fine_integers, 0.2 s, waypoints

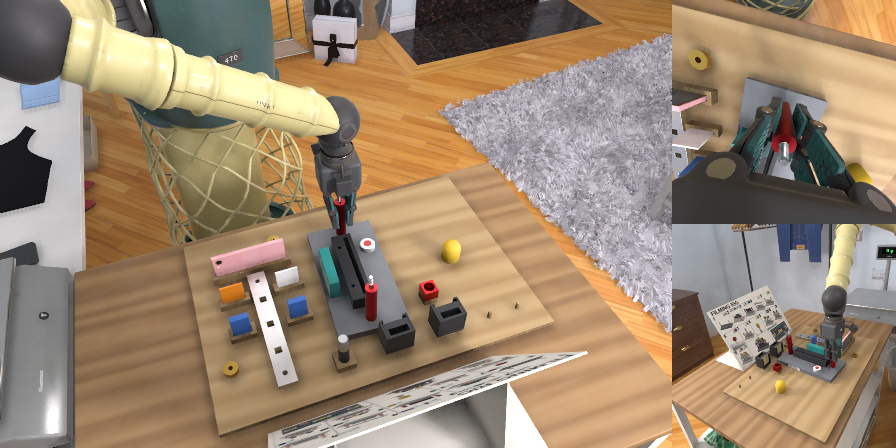R 582 29 98, 0 0 -100, 33 94 0, 17. Base. Camera 1250 -379 894, -59 35 -73, 55 83 -4
58211,2861,9766,5237,30975,-46,1663,0,0,0

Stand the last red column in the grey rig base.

58226,2853,8915,5241,30950,-10,0,-2,0,-4
